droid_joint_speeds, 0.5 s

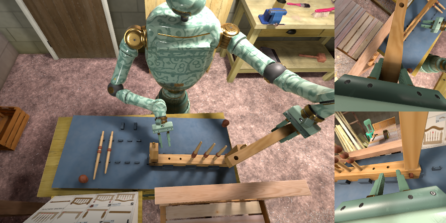R joints 31 31 -59 113 7 -76 88, 520 -108 117, 86 12 -49, 11 -99 -6, 32. L joints 93 32 -36 48 132 -147 4, 611 328 413, 15 -39 -91, -93 -36 0, 37. Torso joints 367. Base. Camera 859 -162 1064, -50 7 -86, 7 100 4

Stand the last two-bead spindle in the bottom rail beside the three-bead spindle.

[0.09, 0.64, 0.27, 0.21, 1.17, -0.09, -0.25, 0.71, 0.00, 0.00, 0.00, 0.00, 0.00, 0.00, 0.00, 1.00, 0.000, 0.000, 0.000, 0.000]
